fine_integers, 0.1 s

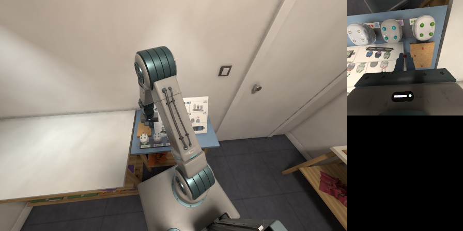R 495 40 148, 0 1 -100, 36 93 1, 7. Camera -7 115 816, 59 -29 -75, -44 -90 0
49461,4001,14817,5680,30868,90,738

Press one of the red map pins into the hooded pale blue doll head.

45993,1272,16808,5675,30929,47,40
